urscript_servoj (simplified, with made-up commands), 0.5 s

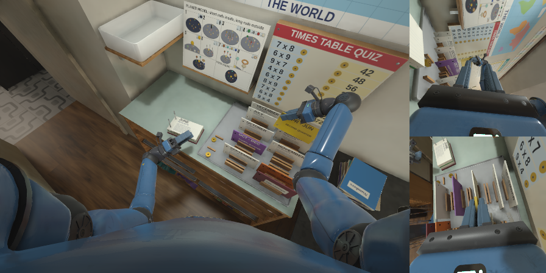R joints 27 31 83 46 -110 112, 607 -316 217, 27 62 -73, 87 -48 -9, 8. L joints 14 2 69 -66 80 -39, 516 115 147, 49 -81 33, -38 13 91, 32. Torso joints 710. Base. Camera 98 5 821, 52 4 -85, 8 -100 0
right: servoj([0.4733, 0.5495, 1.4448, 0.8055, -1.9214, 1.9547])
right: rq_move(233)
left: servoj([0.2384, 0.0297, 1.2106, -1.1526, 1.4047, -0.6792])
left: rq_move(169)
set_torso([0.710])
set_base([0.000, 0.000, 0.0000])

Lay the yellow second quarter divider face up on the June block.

right: servoj([0.2717, 0.4164, 1.6648, 1.0072, -1.8995, 2.4136])
right: rq_move(255)
left: servoj([0.1620, 0.1336, 1.0544, -1.0605, 1.5903, -0.8828])
set_base([0.000, 0.000, -0.0002])
